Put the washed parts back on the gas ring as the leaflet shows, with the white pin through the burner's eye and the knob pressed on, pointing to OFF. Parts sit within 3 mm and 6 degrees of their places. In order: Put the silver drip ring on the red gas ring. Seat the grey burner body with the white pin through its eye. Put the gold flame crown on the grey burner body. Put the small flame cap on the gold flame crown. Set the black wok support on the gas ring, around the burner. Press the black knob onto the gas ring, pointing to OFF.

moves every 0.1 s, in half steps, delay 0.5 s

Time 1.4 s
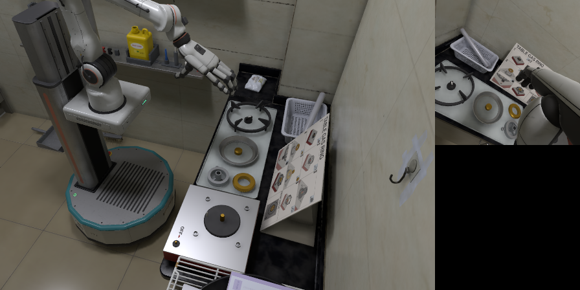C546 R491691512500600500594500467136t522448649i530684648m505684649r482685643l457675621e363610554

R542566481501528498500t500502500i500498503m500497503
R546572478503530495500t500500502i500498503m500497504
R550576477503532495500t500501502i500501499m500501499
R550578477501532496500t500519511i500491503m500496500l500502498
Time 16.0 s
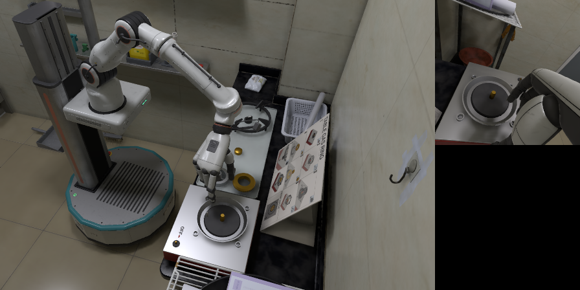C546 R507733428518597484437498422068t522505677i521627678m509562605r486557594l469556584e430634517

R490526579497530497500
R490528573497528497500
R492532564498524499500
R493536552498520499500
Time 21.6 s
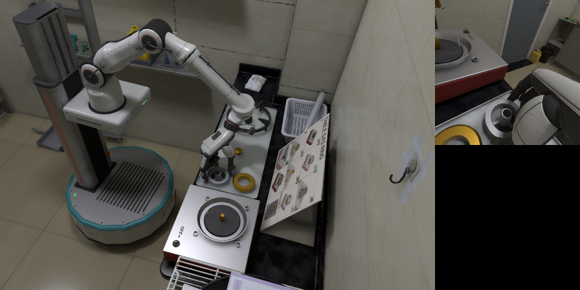C546 R506761459512594468406500466052t522517676i522619678m509562599r486557589l470557580e445646524

R498442501
R499430496500498500500m500502498r500502498l500501498
R498424486500492500500
R497426474500486500500
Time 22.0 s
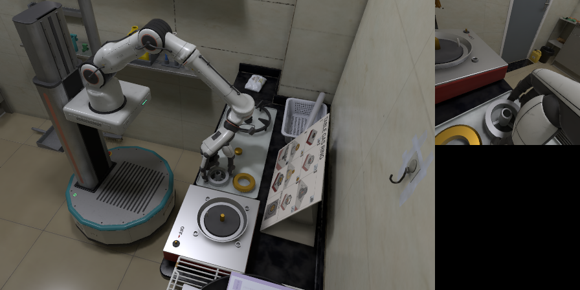C546 R505760459512594468406500466051t521517676i522619678m509561594r486558584l470558576e445646524

R498436461500478500500t502524498m500501499r499502499
R497452451500472500500
R497466443498470501500
R497476443498468499500
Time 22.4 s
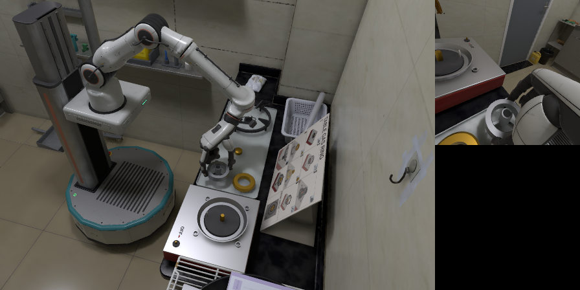C546 R506748458512594468407500465052t521517676i522619678m509563590r486559580l469560573e440639526

R497484443499466498500
R499488440500466500500
R499490440498466501500
R499490440498466499500
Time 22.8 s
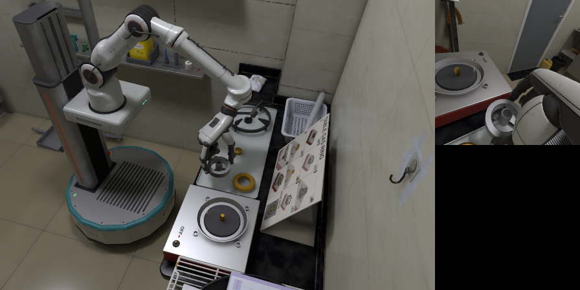C546 R506736449518594472414501448053t521517677i522619678m509564589r485561580l469560572e433633525

R499488440498466499500t503524497i501476498
R499488440499468498500
R499490440499466498500
R499490440498466499500
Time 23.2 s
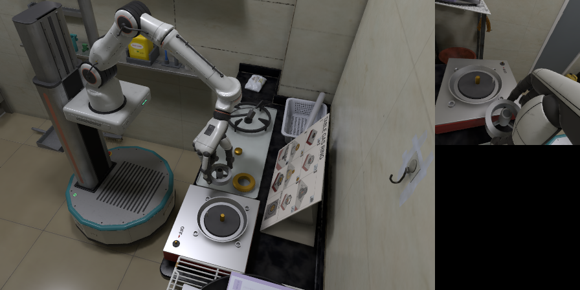C546 R506733437524594477430501428053t521517677i522619678m509564589r485561580l469560572e427629521

R499488440498466499500
R499490442499468498500
R499492442499468498500
R500492444499468498500
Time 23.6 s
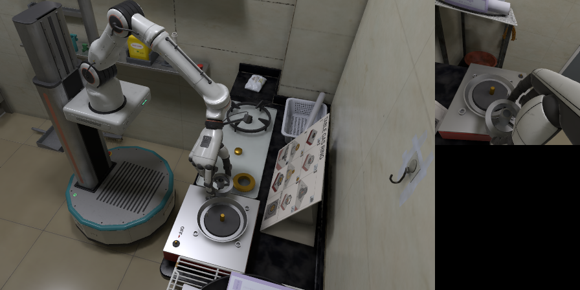C546 R507731422530594486454501411053t522517677i521619678m509564589r485561580l469560572e422628517

R501494448499472498500
R501498456499476496500
R500506469499482496500
R499510482498490499500
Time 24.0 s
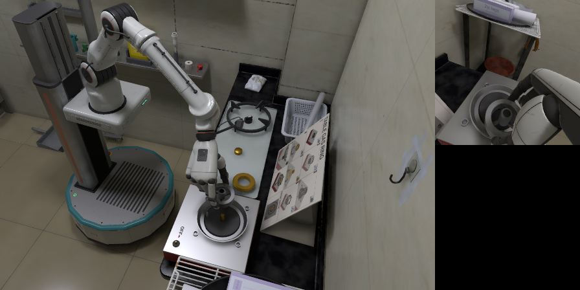C546 R507729409532594494479501402053t522517677i521619678m509564589r485561580l469560572e419629511

R500508492498496499500
hold
R499498502
hold
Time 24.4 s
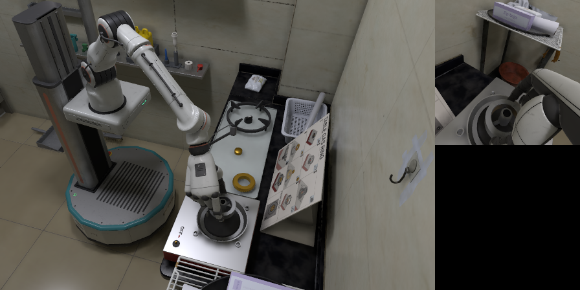C546 R508729401534594500496501400053t522517677i521619678m509564589r485561580l469560572e417632504

Rt500524497
hold
hold
R499496504
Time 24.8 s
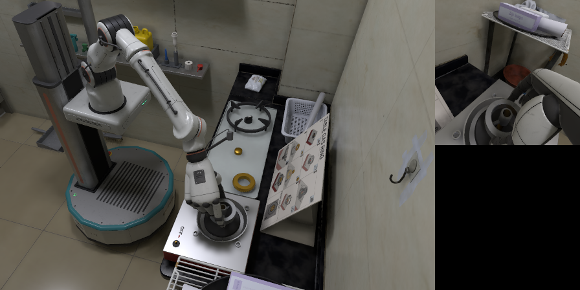C546 R508731399534594500499501400053t522517677i521619678m509564589r485561580l469560572e417633503

hold
hold
hold
R501510502
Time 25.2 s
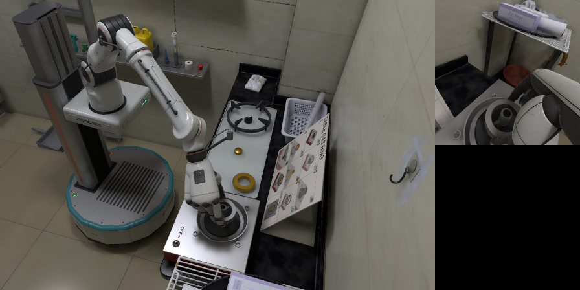C546 R508731399534594500499501400053t521517677i521619678m509564589r485561580l469560572e417633503

R501522502
R499526502
R498520501500498500500
R498518501
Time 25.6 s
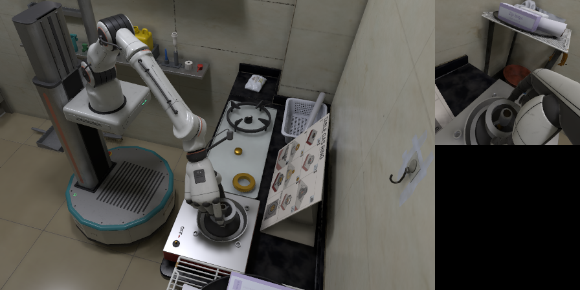C546 R508731399534594500499501400053t521517677i521619678m509564589r485561580l469560572e417633503

R499520502
R499520502
R499516502
R499508502
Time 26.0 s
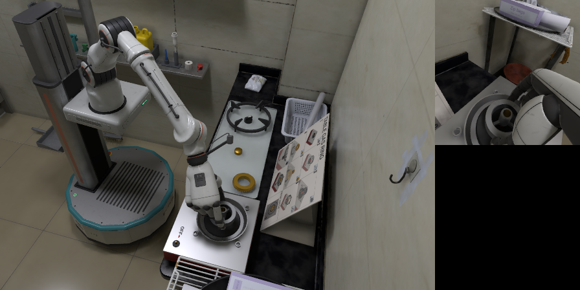C546 R508737399534594501500501400053t521517677i521619678m509564589r485561580l469560572e419634502

hold
hold
Rt501512499i501488500
Rt500499500i500499500
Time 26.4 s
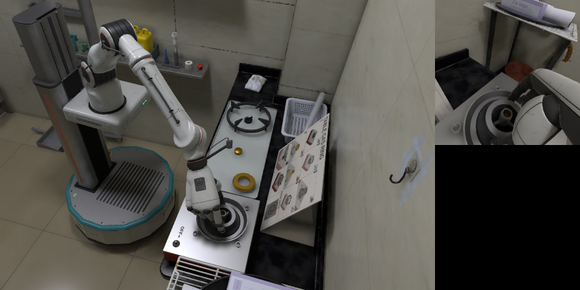C546 R508741399534594501500501400053t521517677i521619678m509564589r485561580l469560572e420636501

R498500501i500501500
Rt500499500i500501500
Rt500499500i500502500
Rt500498500i500502500
Rt500489500i500509500m500498506r500497504l501497503
Rt500484500i501513500m500497510r501496505l500498504
R499498502t500487499i501511499m500497511r500497509l501497508
Rt500497500i501501500m500500509r500499507l501499505
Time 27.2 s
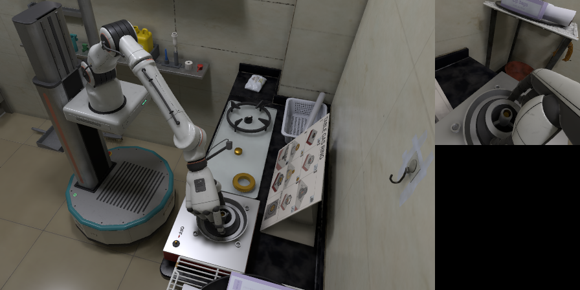C546 R508742399534594501500501400056t521515677i521621678m509564589r485561580l469560572e420636501

R499486502t500502500i500496500m500501506r500499505
R499470502r500500503l500500502
R499450504499502498500m500500502r500500503l500500502
R503434510499506498500t500501500r500500503l500500502
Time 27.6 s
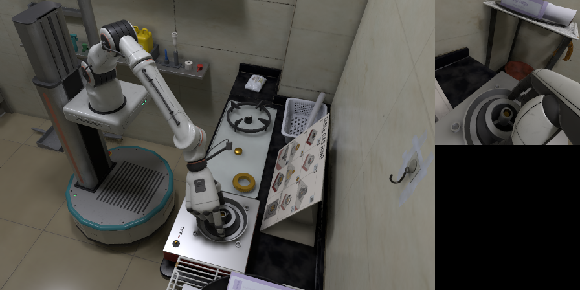C546 R508742399534594501500501400076t521500676i522634678m509561600r486557587l469556579e420636501

R507438525499512496500l501500502
R512454544500520492500
R513478557499528490500l501499502
R516496562499532490500
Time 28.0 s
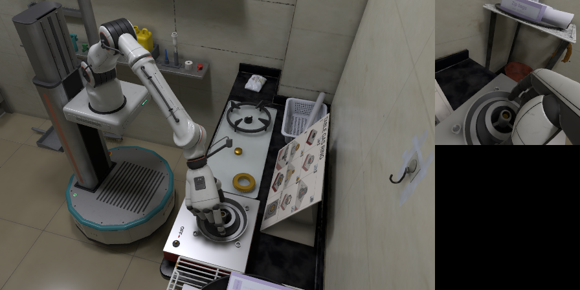C546 R508734400535594500499501400072t521503677i521630678m509562605r486557592l469556582e418634502

R519510565497532490500
R520518567497532488500
R518522568497532488500
R518524568495534489500
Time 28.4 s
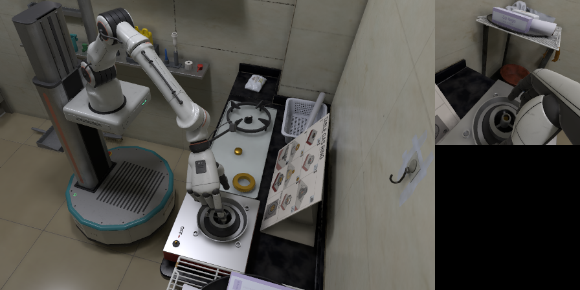C546 R511726407540592494485501401071t521503677i521630678m509562605r486557593l470556584e417628510

R520524567493534489500
R522524567494532491500
R520526567496532491500
R520526569494532491500
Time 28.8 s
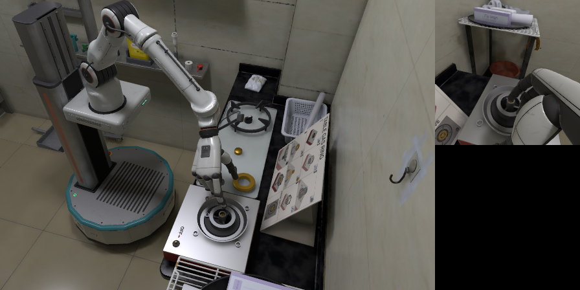C546 R515729421545588482461501408071t521503677i521630678m509562605r486557593l470555584e421627518

R520526569492532492500
R522526569492534492500
R521526565492534492500
R523526562492530494500
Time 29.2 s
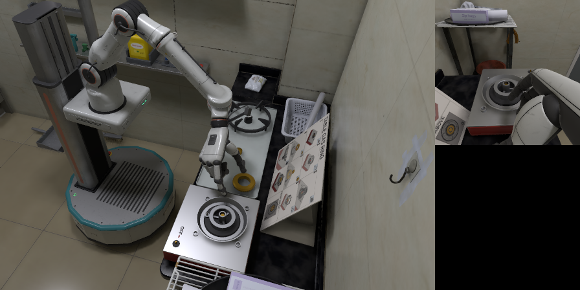C546 R519734434545583466439500421071t521503677i521630678m509562605r486557593l470555584e428630524

R522530558492528494500
R518536553492526494500
R513540542495520495500
R506538523498510499500
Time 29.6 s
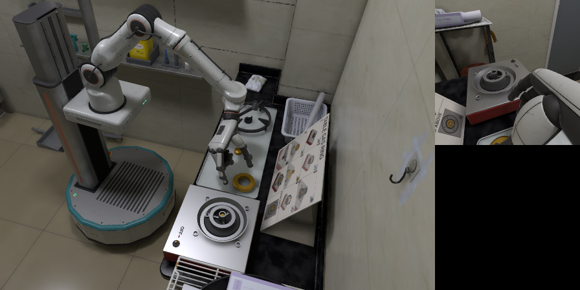C546 R524739448539577449420500439071t521503677i521630678m509562605r486557593l470555584e440637529

R502528506500504500500
hold
R498500501
hold
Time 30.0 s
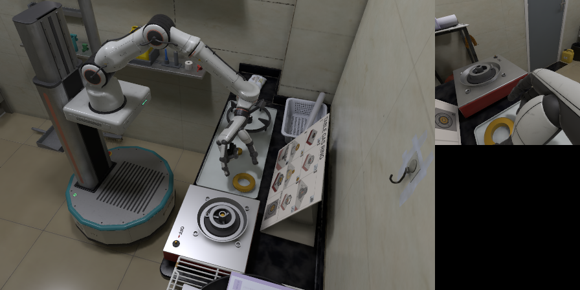C546 R528746459531572438410500456071t521503677i521630678m509562605r486557593l470555584e450649534

hold
hold
R498498499
R497498497
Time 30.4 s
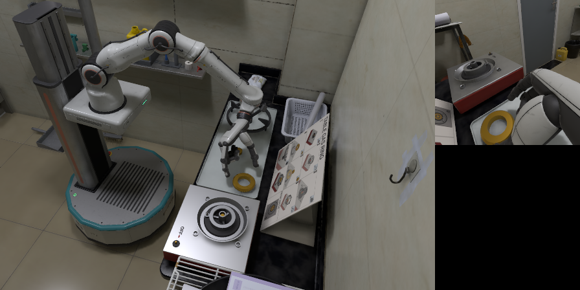C546 R528750460530572437409500458071t521503677i521630678m509562605r486557593l470555584e452652534

hold
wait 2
R503510487
R508524475
R511534470
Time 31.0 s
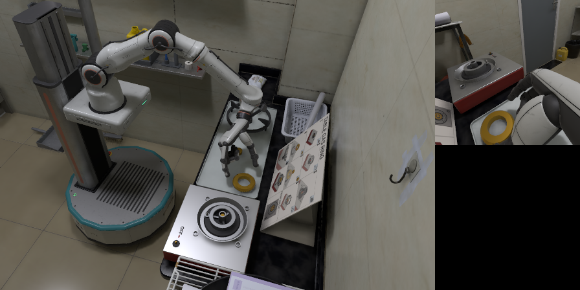C546 R528750460530572437410500457071t521503677i521630678m509562605r486557593l470555584e452652534

R509536473
R506534484
R501528496
R498514501
R498502501
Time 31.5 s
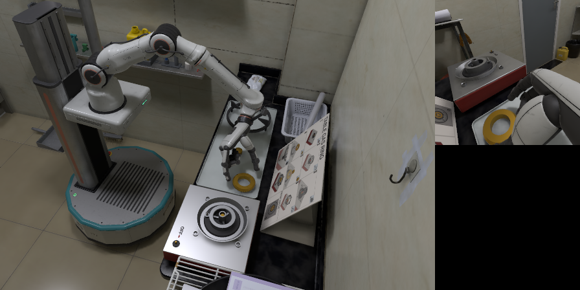C546 R530755455529572437409500458071t521503677i521630678m509562605r486557593l470555584e454657532

hold
hold
Rt500503500i500497500
Rt500505500i500495500
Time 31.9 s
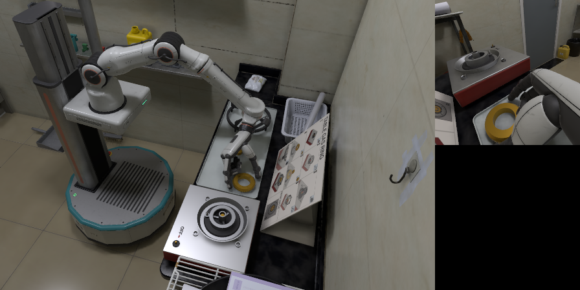C546 R531761453529572437409500458071t521503677i521630678m509562605r486557593l470555584e456661530

Ri500495500
Rt500505500i500495500
Rt500504500i500495500
Rt500504500i500494500
Rt500504500i500495500
Rt499500500i500499500
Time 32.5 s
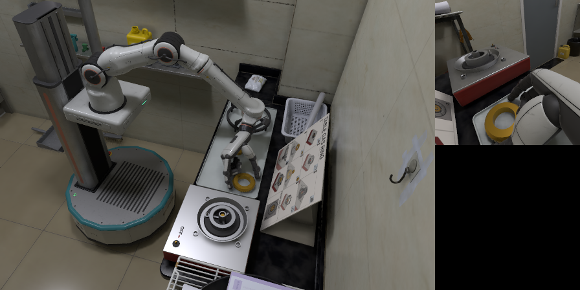C546 R531761453530572437410500457066t521507677i521626678m509562605r486557593l470555584e456661530

Rt500508500i500492500m500500498r500501499l500500499
Rt501517499i501483499m500499495r500500496l501500496
Rt502524498i502477498
Rm500500495r500500496l501501496
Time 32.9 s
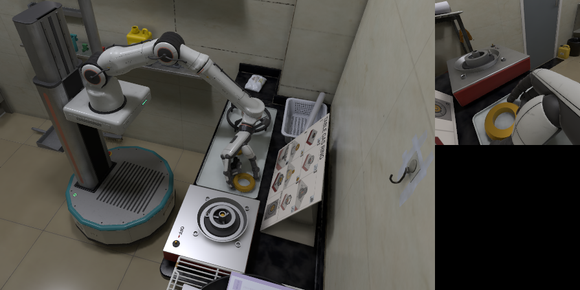C546 R531761453530572437410500457059t521511677i521621678m509562605r486557593l470555584e456661530

Rt501525498i502475498m500500495r500500496l501501496
R498498499r500501496
Rm500500496r500501496l500501497
R498496499m500500496r500501496l500501497
R498482501
R498464501t502524498m500501496r499501497l500501497
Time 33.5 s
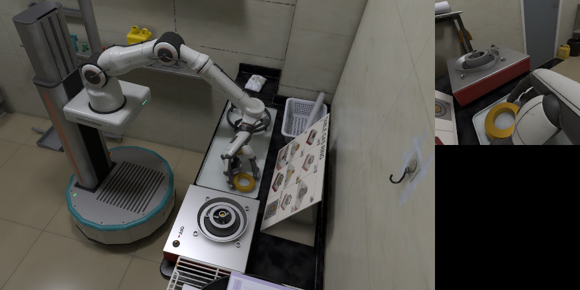C546 R531761453530572437410500457056t521513676i522619678m509561599r486557589l470556580e456661530

R498446499
R495432495m500502498r499502498l500501498
R492426484
R486430471
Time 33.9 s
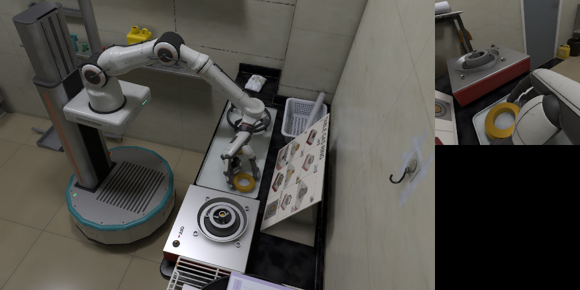C546 R531761453530572437410500457056t521513677i522619678m509561593r486557584l470557575e456660530

R478436454500498500500m500501499r500502498l500501499
R473444443
R468452432498498501500
R466462426498496501500
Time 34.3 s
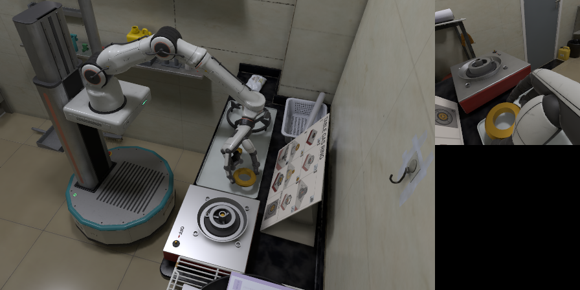C546 R530748453530572438410500457057t520513677i522619678m509563590r486559581l469559573e452653530

R462470419
R459474414499496498500
R459478416500496500500
R460478418498498501500
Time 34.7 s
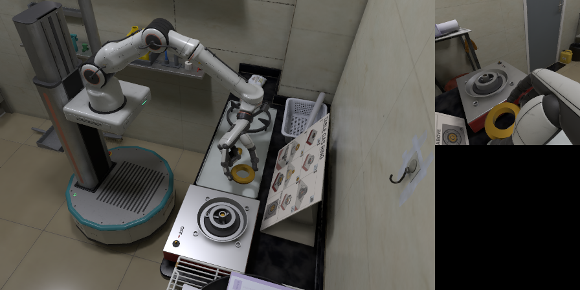C546 R526736442531572438410501456057t521513677i522619678m509564589r486561579l469560572e445645526

R462482419498498501500
R464488425t503525498
R468498434498498499500
R473508445498496499500
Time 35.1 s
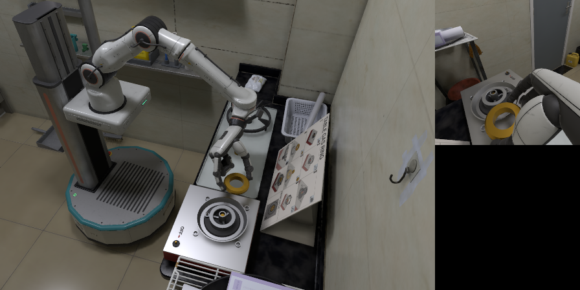C546 R518730423533572439412501453057t521513677i522619678m509564589r486561579l469560572e439641519

R483520467
R493524489
R501516502
hold
